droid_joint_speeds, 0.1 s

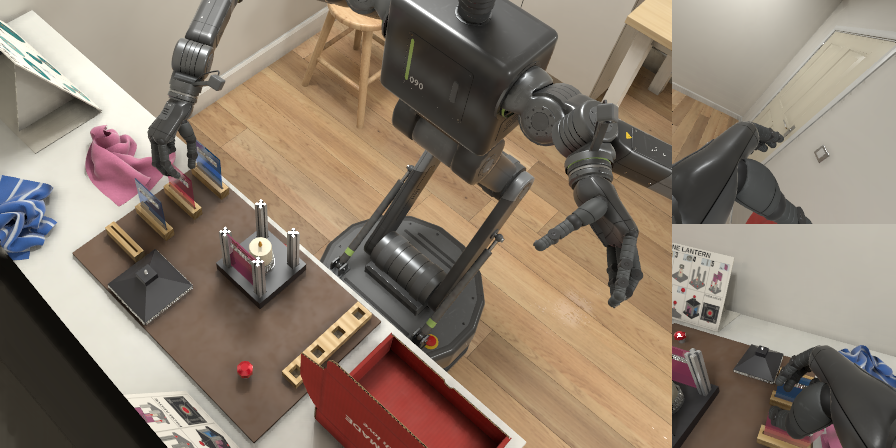R joints 40 74 -47 111 69 -38 45, 484 -298 975, 12 45 -89, 99 -5 11, 26, tips 15 27 124, 23 68 125, 7 68 125, -10 40 66, -21 39 60. L joints 22 99 23 136 46 -101 154, 365 459 1374, 98 11 -19, 12 -99 4, 96, tips 15 12 123, 21 -106 124, 4 -106 125, -13 -107 122, -28 -104 102. Torso joints 333. Base. Camera 969 537 2205, -42 -35 -84, -70 71 5

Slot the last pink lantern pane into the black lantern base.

[-0.13, 0.16, -0.02, -0.17, 0.42, 0.23, -0.46, 0.73, 0.000, 0.000, 0.000, 0.000, 0.000, 0.000, 0.000, 0.000, 0.000, 0.000, 0.000, 0.000, 0.000, 0.000, 0.000, 0.00, 0.00, 0.00, 0.00, 0.00, 0.00, 0.00, 0.00, 0.000, 0.000, 0.000, 0.000, 0.000, 0.000, 0.000, 0.000, 0.000, 0.000, 0.000, 0.000, 0.000, 0.000, 0.000, 0.000, 0.000, 0.000, 0.00]
